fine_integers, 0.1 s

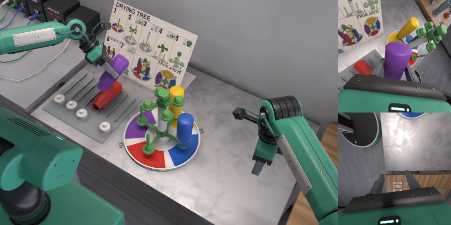R 512 -331 331, -1 -1 -100, 99 17 -1, 60. L 644 277 227, 17 -63 -76, -74 -59 33, 55. Base. Camera -48 -359 1141, 54 31 -78, 54 -84 4
51183,-33092,33147,20257,23981,-204,6027,64389,27710,22711,23292,-9591,5700,5495,0,0,0

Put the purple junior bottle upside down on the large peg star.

51197,-33103,33133,20258,23982,-199,6027,64005,25618,24355,21737,-10547,6768,4496,-3,8,0
